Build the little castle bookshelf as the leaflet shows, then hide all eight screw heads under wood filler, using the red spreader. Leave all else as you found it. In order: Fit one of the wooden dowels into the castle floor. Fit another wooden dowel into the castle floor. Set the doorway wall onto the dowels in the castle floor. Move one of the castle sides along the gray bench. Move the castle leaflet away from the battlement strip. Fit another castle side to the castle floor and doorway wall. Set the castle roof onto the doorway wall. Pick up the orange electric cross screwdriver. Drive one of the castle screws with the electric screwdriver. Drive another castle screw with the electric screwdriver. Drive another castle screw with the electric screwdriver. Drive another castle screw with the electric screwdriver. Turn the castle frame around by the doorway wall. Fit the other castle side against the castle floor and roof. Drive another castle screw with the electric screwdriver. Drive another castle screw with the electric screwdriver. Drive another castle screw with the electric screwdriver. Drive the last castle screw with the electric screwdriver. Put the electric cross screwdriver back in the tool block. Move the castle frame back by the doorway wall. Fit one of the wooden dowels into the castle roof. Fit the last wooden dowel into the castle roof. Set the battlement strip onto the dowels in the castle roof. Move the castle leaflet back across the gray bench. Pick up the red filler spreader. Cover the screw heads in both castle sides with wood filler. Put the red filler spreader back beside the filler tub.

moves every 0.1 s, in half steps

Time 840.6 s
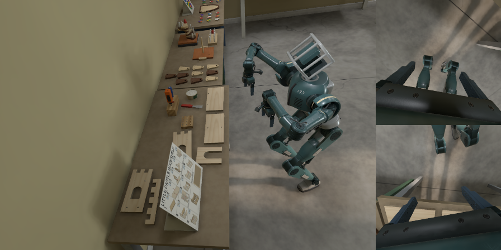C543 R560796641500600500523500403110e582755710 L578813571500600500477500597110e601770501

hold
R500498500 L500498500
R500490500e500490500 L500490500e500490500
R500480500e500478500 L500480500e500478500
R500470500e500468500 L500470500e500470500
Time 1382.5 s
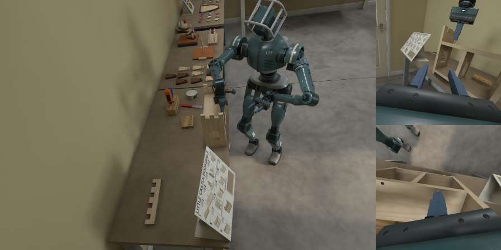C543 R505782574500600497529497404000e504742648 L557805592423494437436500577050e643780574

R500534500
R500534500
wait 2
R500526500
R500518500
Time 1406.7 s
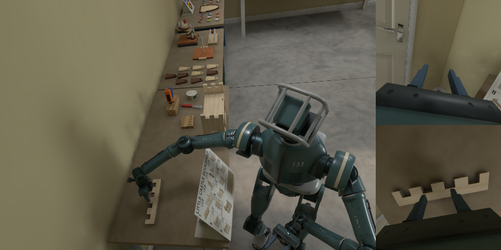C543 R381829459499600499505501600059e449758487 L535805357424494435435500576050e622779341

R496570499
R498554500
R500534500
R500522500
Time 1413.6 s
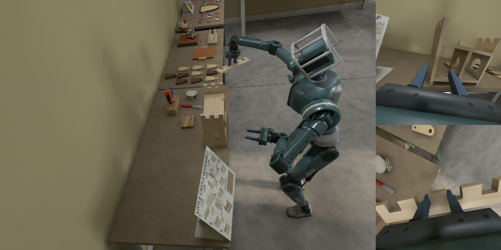C543 R538782713484599507583510554040e615744683 L538805540406494533533500594050e568779456

R443420437510486523500
R442422435512486522500
R446422432512484522500
R446422430512484524500
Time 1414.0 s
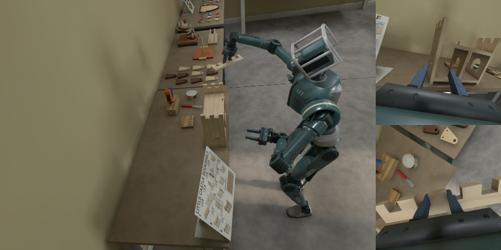C543 R526765698467594512575518564040e613741683 L538805540406494533533500594050e568779456

R446426430512484524500e483482493
R443426427512482524500e480480491
R446430422513482526500e478484492
R447434418513482528500e480486491
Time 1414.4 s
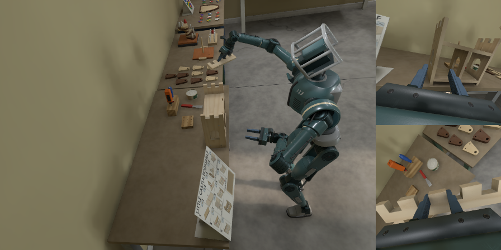C543 R514750682448584516562524575040e609737681 L538805540406494533533500594050e568779456

R449440417515482528500
R451442413515482530500
R454450410515480530500
R460460409515480530500
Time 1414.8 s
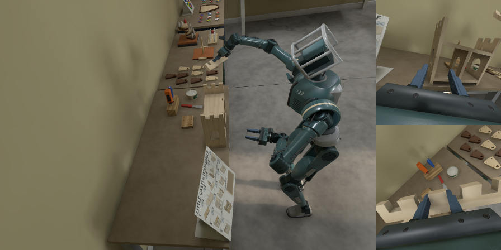C543 R504738663429569516545526585040e604736679 L538805540406494533533500594050e568779456

R464470407515480530500
R470478406515480530500
R474488407515480530500
R478496404515480530500e487506494
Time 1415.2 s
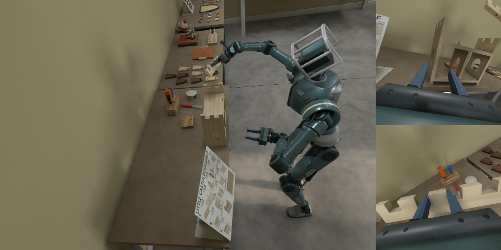C543 R497734643414550512526523594040e600737677 L538805540406494533533500594050e568779456

R484506405515480530500
R488512405515480530500
R492522404515480530500
R493526402515480530500
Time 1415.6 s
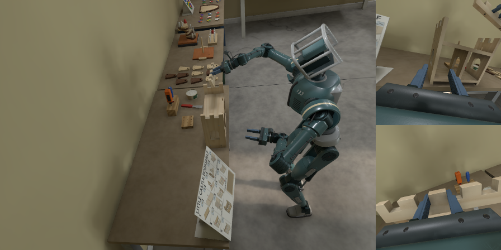C543 R495738622404529503508516598040e596740675 L538805540406494533533500594050e568779456

R497532401515480530500
R500536403515480530500
R502540406515480530500
R503536412515482528500
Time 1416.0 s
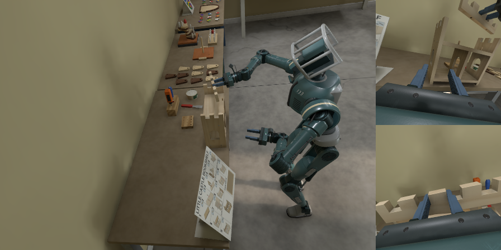C543 R495746601401508491491504599040e590749670 L538805540406494533533500594050e568779456

R505528432512488520500
R503518457506492513500
R501508480503496508500
hold
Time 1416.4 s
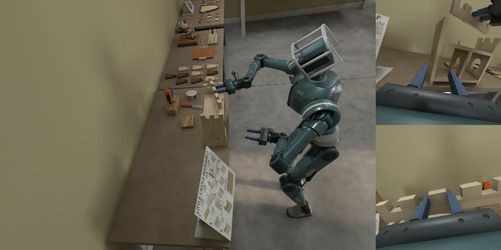C543 R495750593401500486486499599040e586755667 L538805540406494533533500594050e568779456

R500498500
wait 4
R500498502
hold
hold
hold
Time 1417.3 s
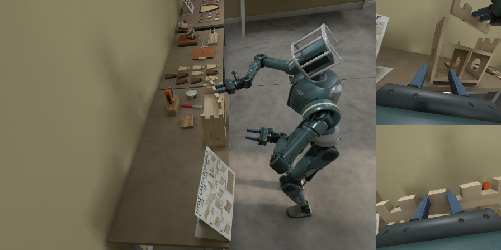C543 R495749593401500486486499599040e586755667 L538805540406494533533500594050e568779456

R500512500500500498500
R502526500
R502540500502500498500
R502546500
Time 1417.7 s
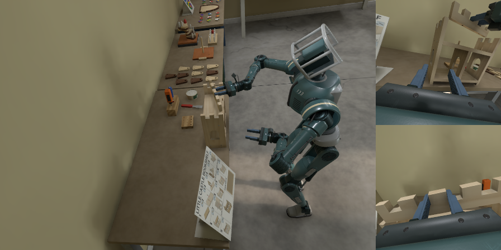C543 R496756593401502486486498599040e586757667 L538805540406494533533500594050e568779456

R500546500500502500500
R500542500500504500500
R502532500500510500500e492516489
R506524499500516500500e485512484
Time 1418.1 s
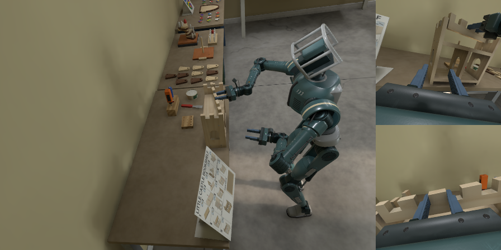C543 R496764594400502491491498600040e586762665 L538805540406494533533500594050e568779456

R508516499500518500500
R508514499500520500500
R508512501500520500500
R510512500500518500500
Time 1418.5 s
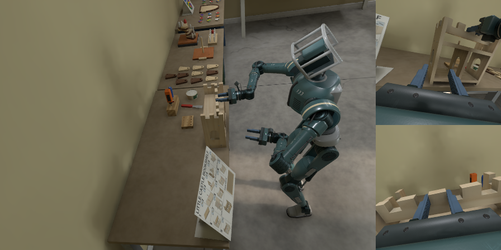C543 R498767593400502505505498600040e582765660 L538805540406494533533500594050e568779456

R518510499500512500500
R524508498500506500500
R528504497
R526504498
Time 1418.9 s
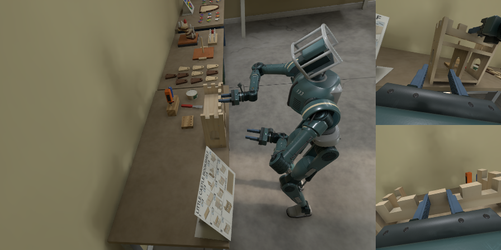C543 R503769593400502510510498600040e581767658 L538805540406494533533500594050e568779456

R520504499
R512502500
R506500499
hold
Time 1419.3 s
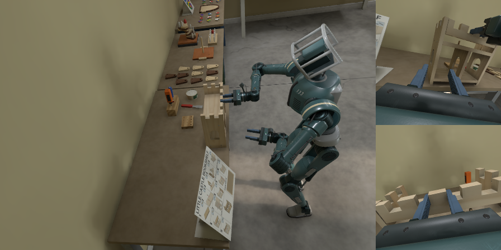C543 R505769593400502510510498600040e582768659 L538805540406494533533500594050e568779456

hold
R500498500
R500500500
R500504500
R502512500500502502500
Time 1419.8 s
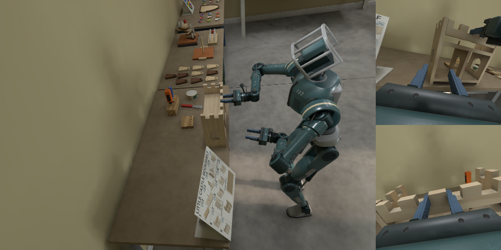C543 R505770593400502510510498600040e582768659 L538805540406494533533500594050e568779456

R502514500
R500512500
R500510500
R500510500
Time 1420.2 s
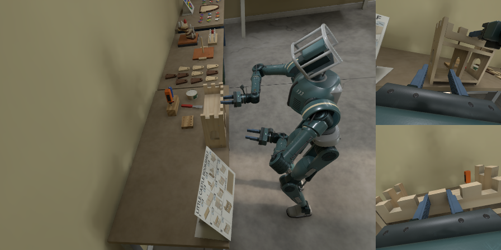C543 R505772593401501510510498599040e582770658 L538805540406494533533500594050e568779456

R500508500
R500508500500500498500
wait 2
R498512500
R498514500
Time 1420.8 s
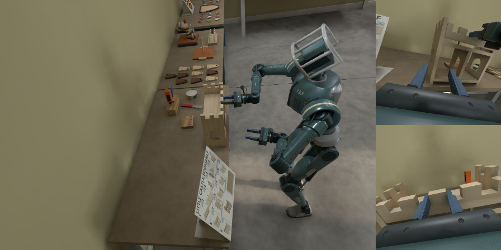C543 R505773593401500510510498599040e582770658 L538805540406494533533500594050e568779456

R498510500
R498508500
R498504500
R500502500500500498517
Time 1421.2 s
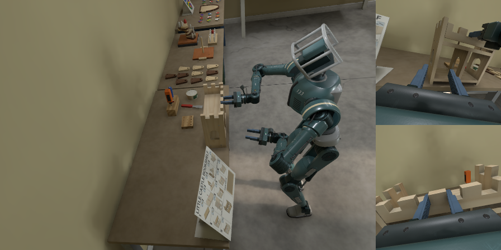C543 R505773593401501510510498599041e582770658 L538805540406494533533500594050e568779456

hold
hold
R500500500
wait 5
R500502498
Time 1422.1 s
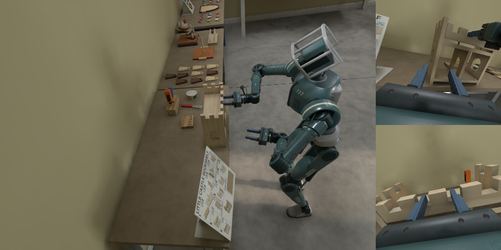C543 R505773593401501510510498599057e582770658 L538805540406494533533500594050e568779456

hold
R500500500
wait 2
R506496499
R514490500
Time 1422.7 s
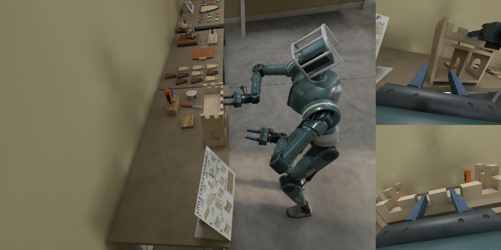C543 R506773592401501510510498599057e582770658 L538805540406494533533500594050e568779456

R526482498
R532478497
R528480495
R518486499
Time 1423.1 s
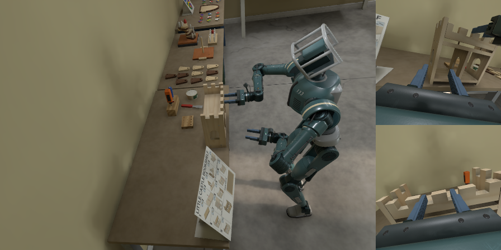C543 R512769592401502510510498599057e582769659 L538805540406494533533500594050e568779456

R510494500
hold
R500500498
hold
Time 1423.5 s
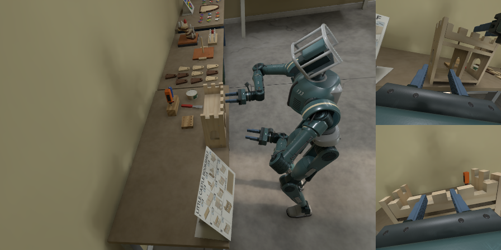C543 R513768592401501510510498599057e582769659 L538805540406494533533500594050e568779456

R500498500e498492502
R500490500e498482502 L500490500e500492500
R500476500e500472500 L500476500e500476500
R500462500e500462500 L500460500e500460500
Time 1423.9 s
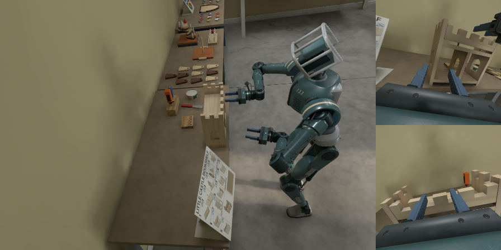C543 R513765592401501510510498599057e582766659 L538802540406494533533500594050e568777456

R500450500e500452500 L500448500e500454498
R500448500e498452500 L500448500e500454498
R500454500e500458500 L500456500e500458500
R500458500e500458500 L500458500e500458500
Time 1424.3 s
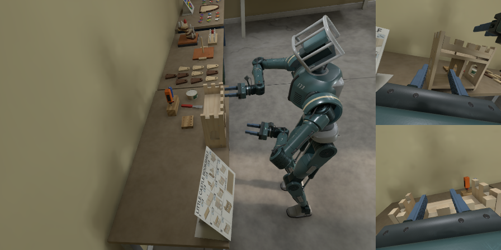C543 R513755592401502510510498599057e582756659 L538792540406494533533500594050e568767456

R500458500e500458500 L500458500e500458500
R500464500e502460500 L500464500e500460502
R500478500e502472500 L500480500e501470504
hold
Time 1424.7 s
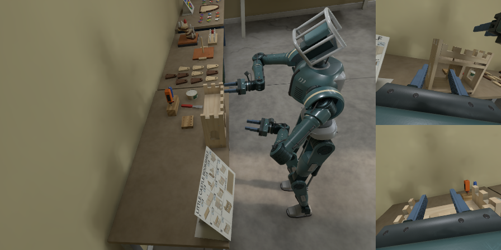C543 R513747592401501510510498599057e582748659 L538785540406494533533500594050e568759456

L500500500
hold
hold
hold
